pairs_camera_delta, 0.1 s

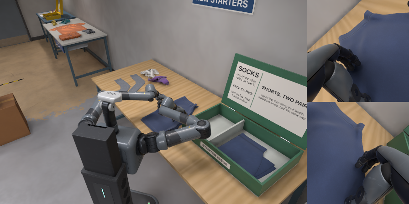R 188 123 1647, 5 83 55, 84 -33 42, 67, tips 16 5 124, 27 88 125, 6 89 124, -16 89 121. L 83 36 1783, 6 82 57, -84 35 -42, 67, tips 16 -5 123, 27 -88 125, 6 -89 124, -16 -89 121. Base. Camera 1076, -6 -83 -56

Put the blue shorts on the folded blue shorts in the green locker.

R: position x=+0 y=+6 z=+5 rotation rx=+0.1 ry=+0.0 rz=+0.0 grip=+1 thumb thumb_x=+0 thumb_y=+0 thumb_z=+0 index index_x=+0 index_y=+0 index_z=+0 middle middle_x=+0 middle_y=+0 middle_z=+0 ring ring_x=+0 ring_y=-1 ring_z=+0 | L: position x=+1 y=+6 z=+4 rotation rx=+0.0 ry=+0.0 rz=+0.0 thumb thumb_x=+0 thumb_y=+0 thumb_z=+0 index index_x=+0 index_y=+1 index_z=+0 middle middle_x=+0 middle_y=+1 middle_z=+0 ring ring_x=+0 ring_y=+0 ring_z=+0 | base forward=+0 left=+0 turn_left=+0.0
